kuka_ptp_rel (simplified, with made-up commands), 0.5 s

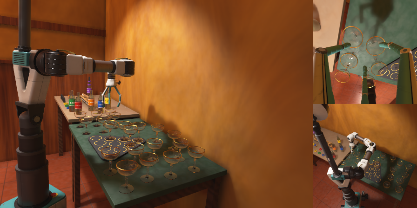R joints 93 23 -92 75 -90 87 -1, 600 -25 176, -1 0 -100, -60 -80 0, 103, tips 0 -58 199, 50 29 200, -50 29 199. Torso joints 322. Base. Camera -574 -1139 534, 84 50 -20, 52 -85 7

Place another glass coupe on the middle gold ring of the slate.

PTP_REL {A1 -2.05, A2 -7.10, A3 -0.44, A4 -11.85, A5 -0.60, A6 -1.45, A7 -7.14}
GRIP(103.6)
